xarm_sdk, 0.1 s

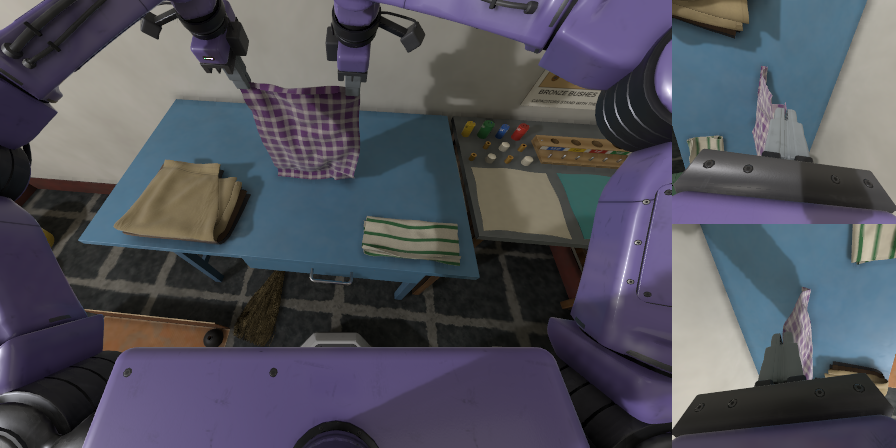R 602 -34 1149, 37 -4 -93, -92 10 -37, 3. L 626 194 1149, 36 -4 -93, 92 -10 37, 2. Base. Head 0 60. Camera 117 0 1437, 50 0 -87, 0 -100 0
right.set_servo_cartesian([602.2, -34.4, 1148.7, -158.4, 0.0, -95.9])
right.set_gripper_position(23)
left.set_servo_cartesian([625.9, 194.2, 1148.8, 158.4, 0.3, 83.9])
left.set_gripper_position(22)
base.move(0.0, 0.0, 0.0)
head.move(0.0, 60.0)

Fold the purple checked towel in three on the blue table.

right.set_servo_cartesian([568.7, -30.9, 1126.7, -162.4, 0.1, -95.9])
right.set_gripper_position(14)
left.set_servo_cartesian([593.4, 198.2, 1126.3, 162.7, 0.2, 83.9])
left.set_gripper_position(0)
base.move(-0.1, 0.0, 0.0)
